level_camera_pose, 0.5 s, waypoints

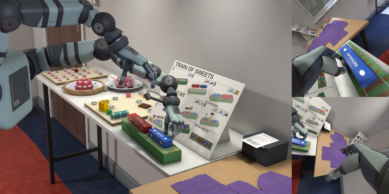R -24 357 1163, 0 100 0, 99 0 -13, 81, tips 13 -10 103, 18 89 104, 3 90 105, -11 90 102. L 89 621 1347, -21 97 -10, -48 -1 88, 13, tips 13 -22 104, 13 -58 105, 5 -37 57, -8 -34 51. Base. Camera 685, 0 33 95, 100 -1 0
R494589541500600500599500487081t500500500i500500500m500500500r500500500 L522655587479597490452499588013t500500500i500500500m500500500r500500500 B500500500

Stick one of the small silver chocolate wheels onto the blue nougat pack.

L524654585479597490452499588000t501492498i501507498m500500497r500499498
